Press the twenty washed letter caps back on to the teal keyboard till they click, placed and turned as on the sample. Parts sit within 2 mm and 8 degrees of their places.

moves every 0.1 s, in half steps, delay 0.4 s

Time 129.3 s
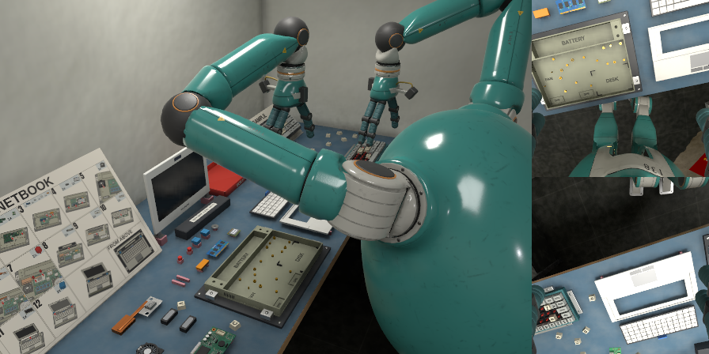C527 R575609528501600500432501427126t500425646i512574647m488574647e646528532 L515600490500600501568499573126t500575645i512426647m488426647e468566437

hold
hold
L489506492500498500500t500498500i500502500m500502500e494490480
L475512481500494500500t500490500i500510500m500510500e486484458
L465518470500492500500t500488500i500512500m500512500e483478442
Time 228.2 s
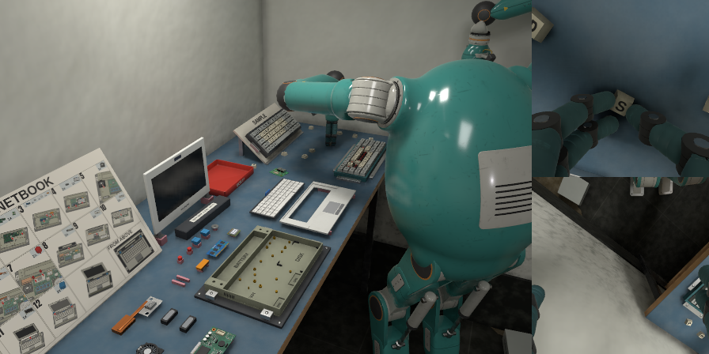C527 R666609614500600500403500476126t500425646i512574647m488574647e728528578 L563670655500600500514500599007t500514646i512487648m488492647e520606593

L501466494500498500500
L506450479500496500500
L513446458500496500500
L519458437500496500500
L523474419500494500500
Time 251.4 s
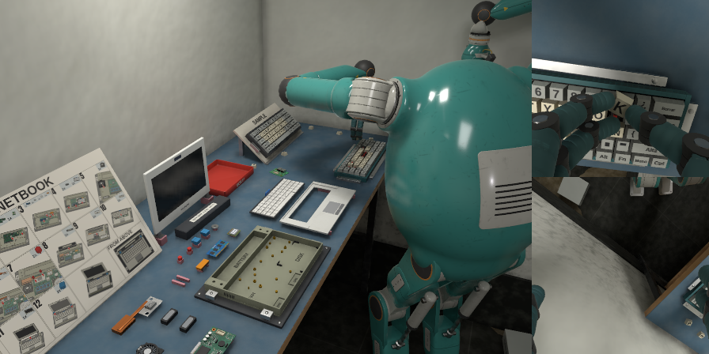C527 R666609614500600500403500476126t500425646i512574647m488574647e728529578 L587657632500600500527500596006t500513645i512487647m488493646e522604595

L503506496500496500500
hold
hold
L502508502500508500500t500498499i500503499
L502514502500516500500t500499500i500501500
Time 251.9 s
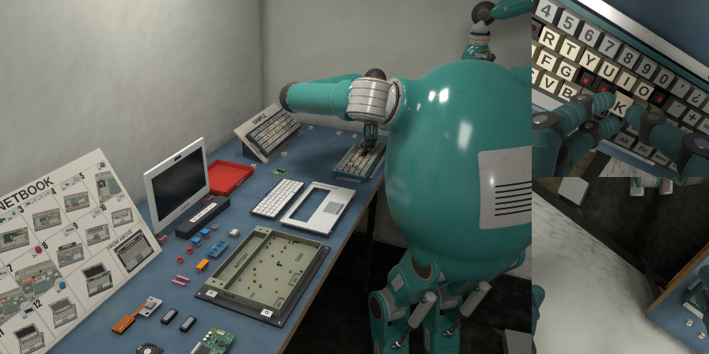C527 R666609614501600500403500476126t500425646i512574647m488574647e728529578 L591661623500600500499500600006t500513645i512487647m488493646e522608594

L500510500500512500500t500501500i500499500m500499500
Lt500502500i500498500m500497500
Lt500504500i500497500m500496500
L498500500496500499500t500505500i500496500m500495500
L495494497482500500500t500506500i500495500m500490501
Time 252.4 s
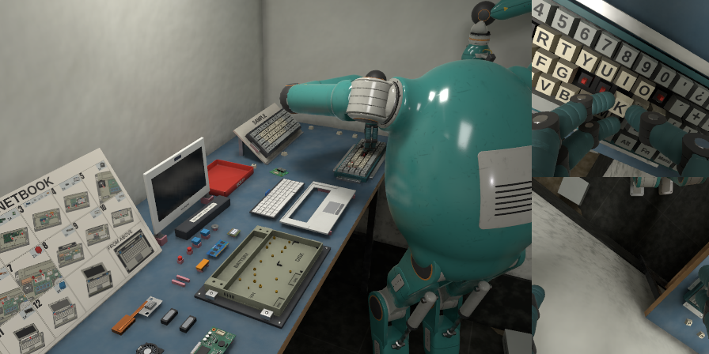C527 R666609614501600500403500476126t500425646i512574647m488574647e728529578 L592663623500600500505500600006t500513645i512487647m488493646e523608594

L491488492469500502500i500496499
L495490495475500501500
Lm500497500
hold
hold
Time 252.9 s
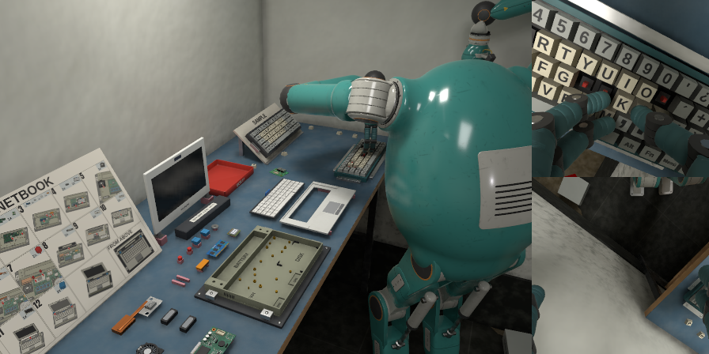C527 R666609614501600500403501476126t500425646i512574647m488574647e728529578 L591662623499600491507509599019t500519646i512482647m488485647e524608595

L498502487
L499506477
L499508484
L499510496
L500524502
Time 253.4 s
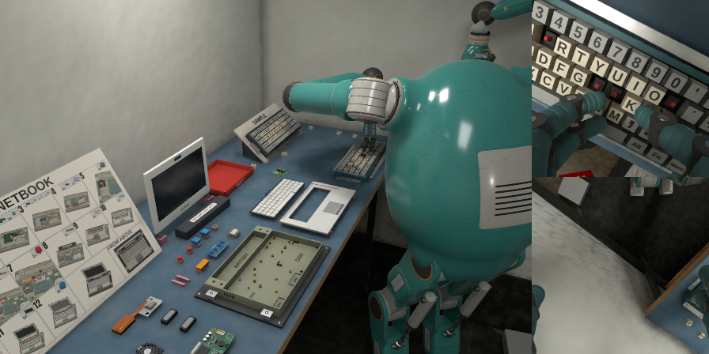C527 R666609614501600500403501476126t500425646i512574647m488574647e728529578 L590661622499599483507517598023t500521646i512480646m488481647e524608595

L500536502
L499534496
L498530491496500501500t500506503
L498528489t500508505
Lt500510506
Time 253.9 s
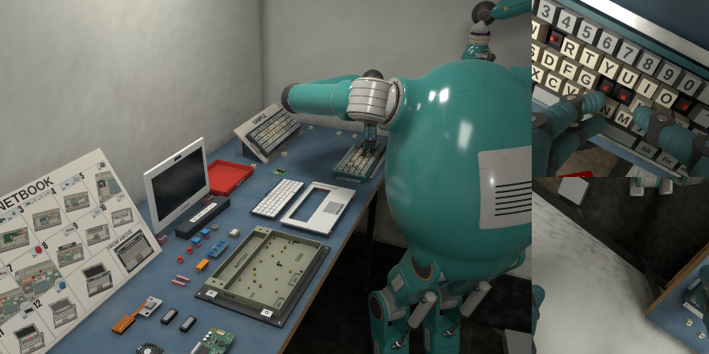C527 R666609614500600500403500476126t500425646i512574647m488574647e728529578 L590663620499599485507515599020t500517643i512480646m488481647e524609595

L498522489t500511506
L498506491494496501500t500513507
L498488502494488499500t500513507
L497476536498468498500t500512505
L498470571503446495500t500509503
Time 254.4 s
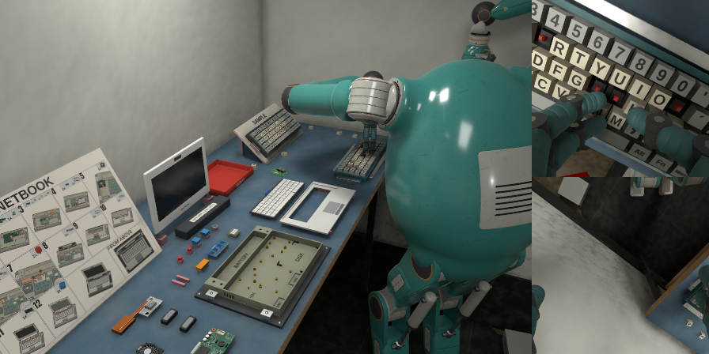C527 R666609614501600500403500476126t500425646i512574647m488574647e728529578 L590664621499599486506514599017t500514642i512480646m488481647e524609595

L500474592506428493500t500498498
L497486604507418493500t500494497
L497494607511416496500t500493497
L497498607511414498500
L499504606513414498500
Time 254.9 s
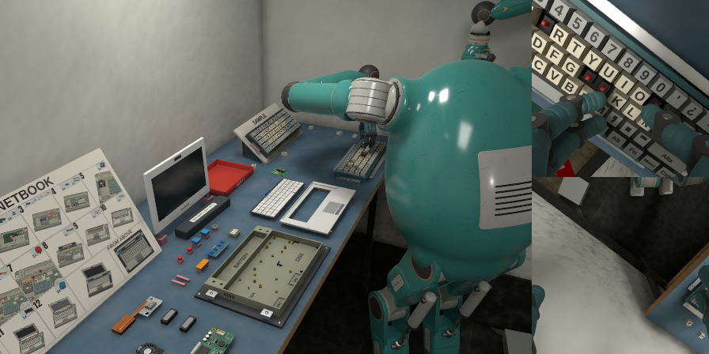C527 R666609614501600500403501476126t500425646i512574647m488574647e728529578 L590658630507599487477514596031t500528649i512480646m488481647e525607596

L499508606512416500500
L499516596512422502500
L499526577511432504500
L501534547509448504500
L502536519508462502500
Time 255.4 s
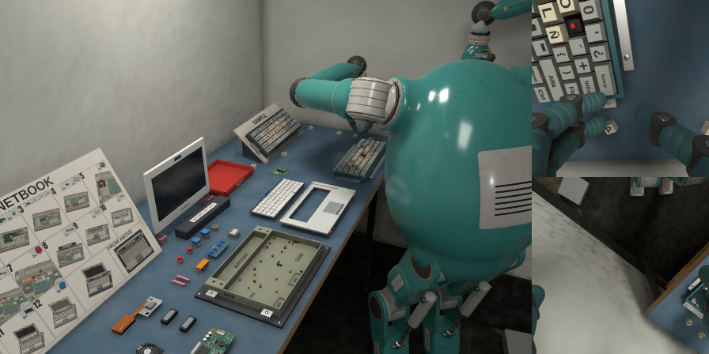C527 R666609614501600500403501476126t500425646i512574647m488574647e728529578 L589658660514599504414510550024t500521646i512480646m488481647e534605601

L499524504504480501500
L500508500
hold
hold
L500518500t500495500i500504500m500505500
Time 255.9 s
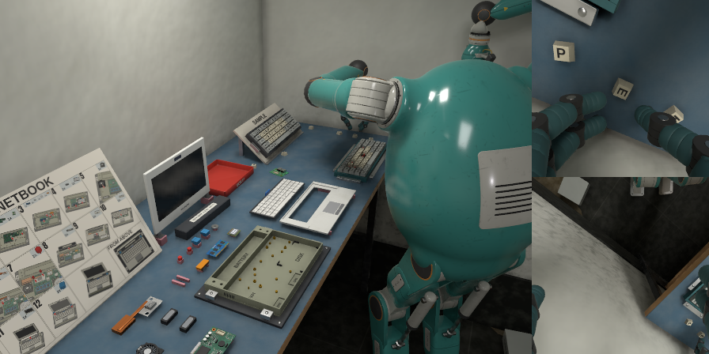C527 R666609614501600500403501476126t500425646i512574647m488574647e728529578 L589665675507598516400507502023t500521646i512480646m488481647e542608604

L500530500i500505500m500506500
L502528500500498500500t500495500m500506500
L502518500t500494500i500505500m500506500
L500510498t500495500i500505500m500506500
L500508498t500495500i500505500m500506500
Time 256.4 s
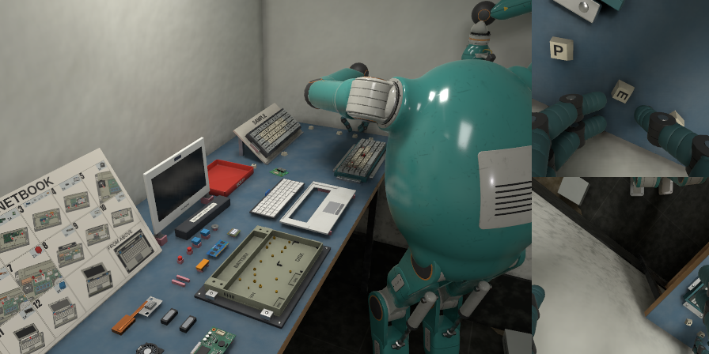C527 R666609614501600500403500476126t500425646i512574647m488574647e728529578 L589668675507598516400506501019t500519646i512482646m488483647e543609603

Li500502500m500506500
Lt500498499m500501499
Lt500497498i500502499m500501499
Lt500496498i500503499m500501499
L502504498
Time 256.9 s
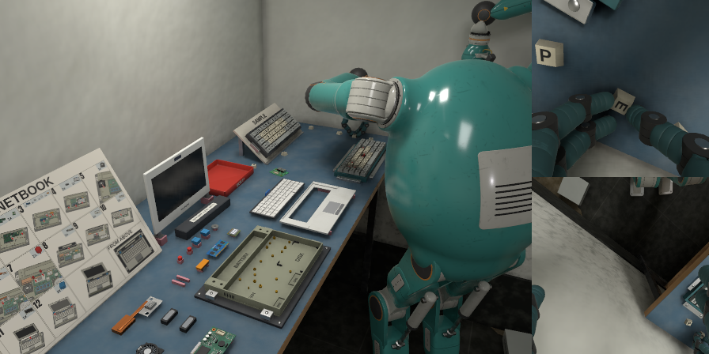C527 R666609614501600500403500476126t500425646i512574647m488574647e728529578 L589670675506598517400506500008t500514646i512487647m488491647e543610603

L500488498
L499468494
L497450475i500504499
L492450451t500497500
L484462429
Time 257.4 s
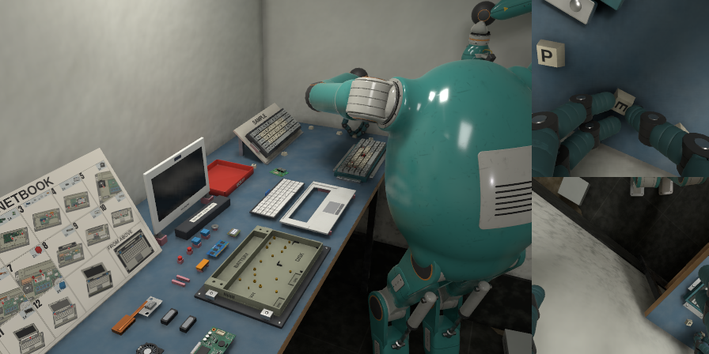C527 R666609614501600500403501476126t500425646i512574647m488574647e728529578 L590670675506598516400506500005t500513645i512487647m488494646e543610603

L481476412
L481486404
L479494402
L479496404
L479498404
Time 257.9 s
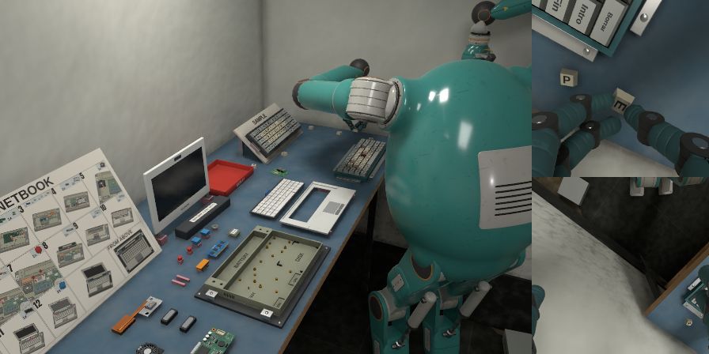C527 R666609614500600500403500476126t500425646i512574647m488574647e728529578 L586658660506598517400506500004t500512646i512487647m488494646e528607598

L481500404
L481502402
L481502402
L480502406
L481506414
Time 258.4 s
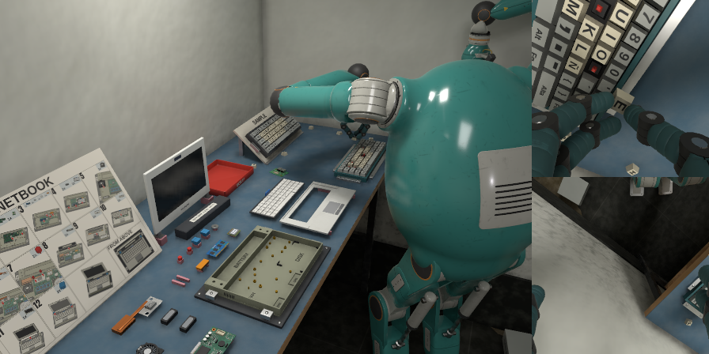C527 R666609614500600500403500476126t500425646i512574647m488574647e728529578 L581657636507598518400507500004t500512646i512487647m488494646e515609588

L485510425
L490516449
L494518470
L498514487498500502500
hold
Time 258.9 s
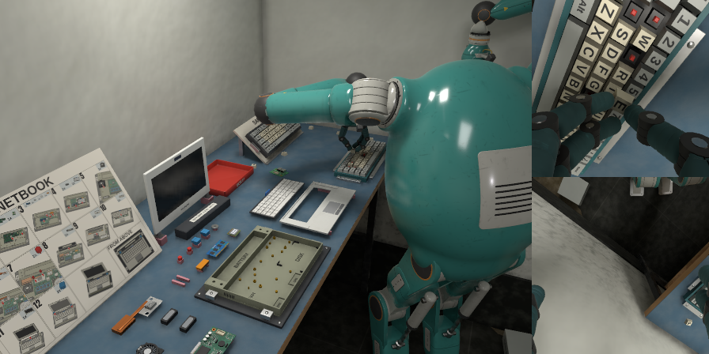C527 R666609614500600500403500476126t500425646i512574647m488574647e728529578 L575658611507598517400507500004t500512646i512487647m488494646e503610575

L500500500
hold
L500502500500502500500t500498499i500503499
L500508502500510500500t500499500i500501500
L498514502500516500500t500501500i500499500m500499500
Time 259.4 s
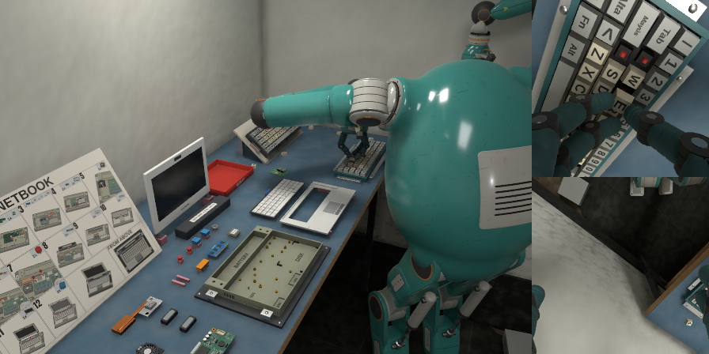C527 R666609614501600500403500476126t500425646i512574647m488574647e728529578 L574661605506598516400506500004t500512646i512487647m488494646e500612571

L498510502500512500500t500502500i500498500m500497500
L500504500t500504500i500497500m500496500
Lt500505500i500495500m500495500
L500498498501500496500t500508500i500491500m500489501
L506494493498502481500t500508499i500491499e478488467
L509492487496504469500t500504499i500497499
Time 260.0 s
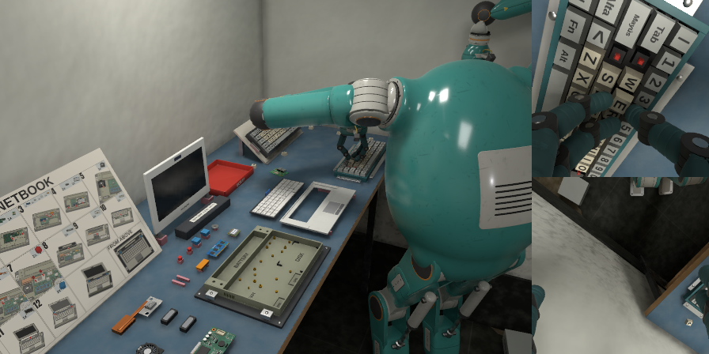C527 R666609614501600500403501476126t500425646i512574647m488574647e728529578 L574663605507598516401506509007t500513646i512485647m488492646e500612569

L506494491499504477500i500502500m500497500
Lt500499500
L502500500500500498500
hold
L498500500
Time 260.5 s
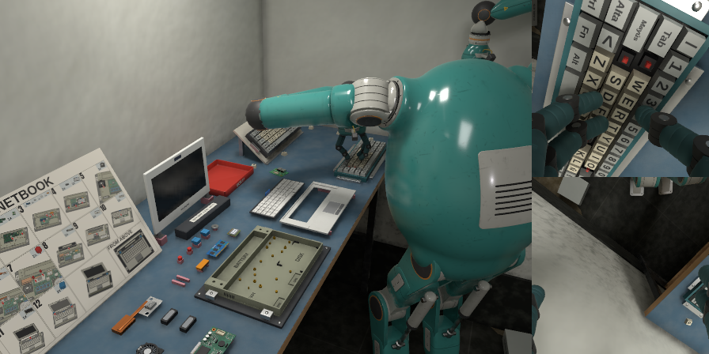C527 R666609614500600500403500476126t500425646i512574647m488574647e727528578 L576661603522597514403520510025t500522645i512477646m488481647e495610562

L500500500
L512502500
L520504500
L515506499
L504510499
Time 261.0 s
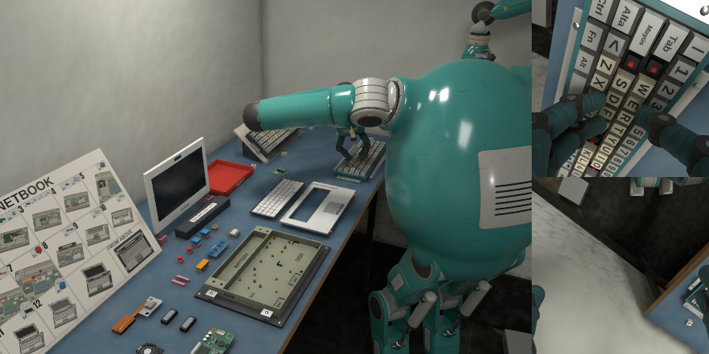C527 R666609614501600500403501476126t500425646i512574647m488574647e727528578 L576661603524596514403522511023t500521645i512480647m488481647e495610561

L498524498
L498536498
L500534498
Lt500509505
Lt500512506
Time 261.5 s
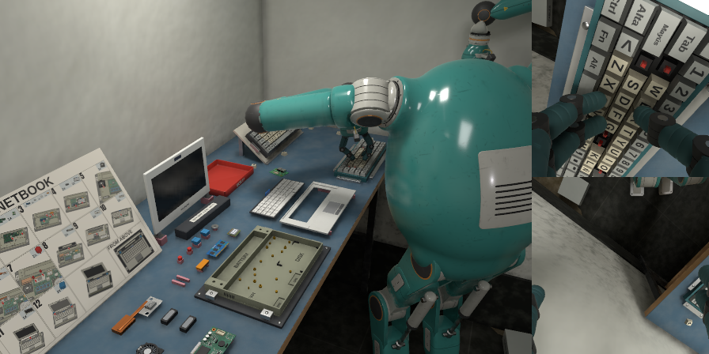C527 R666609614501600500403500476126t500425646i512574647m488574647e727528578 L579662603523596515403522511021t500518644i512480647m488481647e497612563

Lt500514507
L500520500t500516507
L499504504t500518508
L499486514498502500500t500520508
L496474552500504502500t500520506
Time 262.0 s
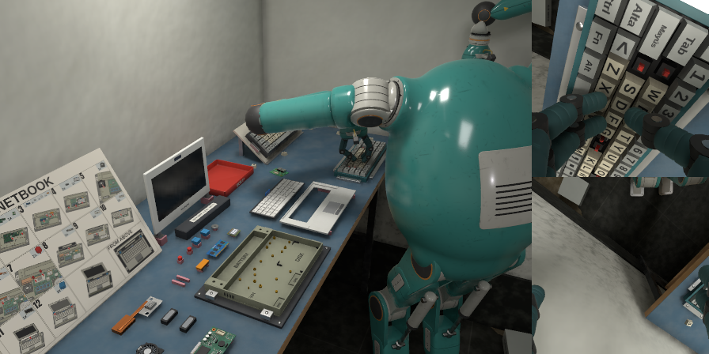C527 R666609613501600500403501476126t500425646i512574647m488574647e727528578 L578664603524596515403522511014t500512641i512481646m488481647e497613562

L494472589501506504500t500516504
L496478611501508506500t500498499e534482562
L497486624503510507500t500490497e541484568
L496492628503512507500e550488567
L494496627501510506500t500494498
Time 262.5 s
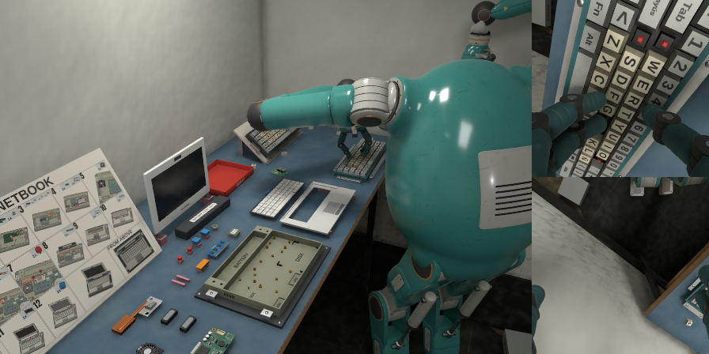C527 R666609614501600500403501476126t500425646i512574647m488574647e728528578 L578659614522597513403521514034t500532649i512480647m488481647e500611569

L494498629503510507500t500497499
L494502629505510507500
L495504625505510507500
L496506620503510507500
L495514605503508507500
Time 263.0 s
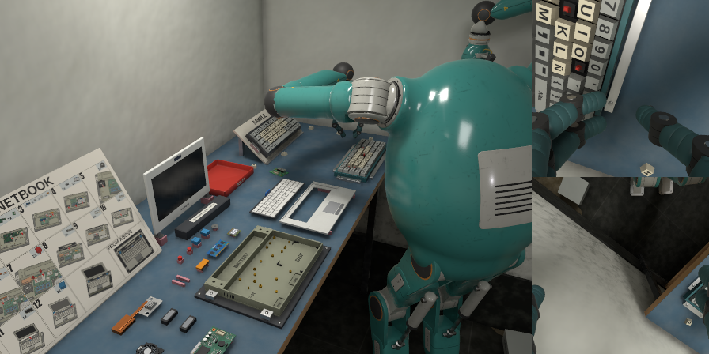C527 R666609614501600500403501476126t500425646i512574647m488574647e728528578 L577657648518598512404515524024t500522646i512480647m488481647e514607588

L495522593505508507500
L497530567505506505500
L500534533503504505500
L498528510
L498514502502502500500
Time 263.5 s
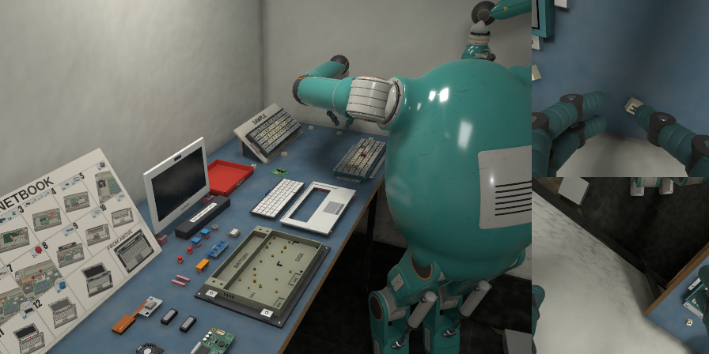C527 R666609614501600500403501476126t500425646i512574647m488574647e727528578 L576660679513598512406509533023t500521646i512480647m488481647e538603603

hold
hold
L502502500t500498500i500501500m500501500
L502516500t500494500i500506500m500505500
L500530500
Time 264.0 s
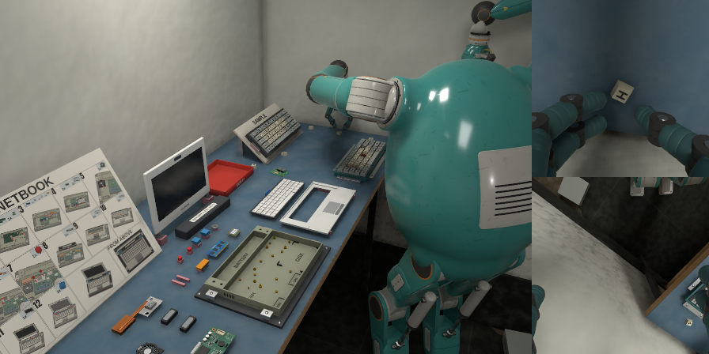C527 R666609614501600500403501476126t500425646i512574647m488574647e728528578 L575665683512598513407507535023t500521646i512480647m488481647e543604605

L500528500t500494500i500506500m500505500
L500520500t500494500i500506500m500505500
Lt500494500i500506500m500505500
L500508498t500499500i500501500m500505500
Li500501499m500506500
Lm500506500
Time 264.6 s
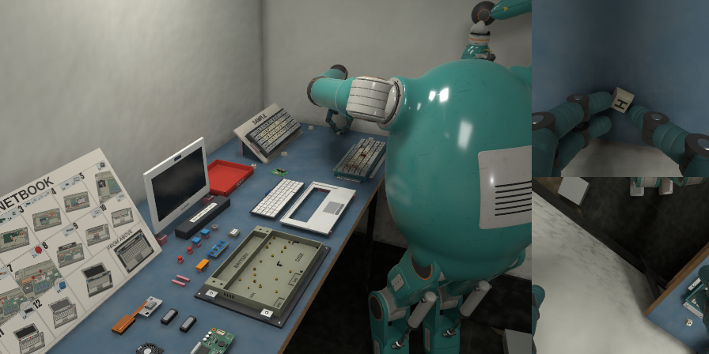C527 R666609614501600500403500476126t500425646i512574647m488574647e728528578 L576670683512598513407507535011t500514646i512486647m488486647e545607605

Lt500497499i500503499m500501499
Lt500496499i500504499m500500499
L500504498
L500488498500498500500
L500466492
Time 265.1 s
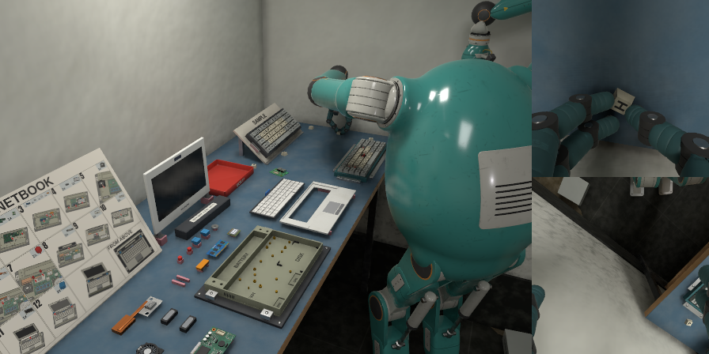C527 R666609614501600500403500476126t500425646i512574647m488574647e727528578 L576670683512598513407506535006t500513646i512487647m488493647e545607605

L504448472500494500500
L509446445500490500500
L512462419500488500500
L514476401498486500500
L516488393498484500500
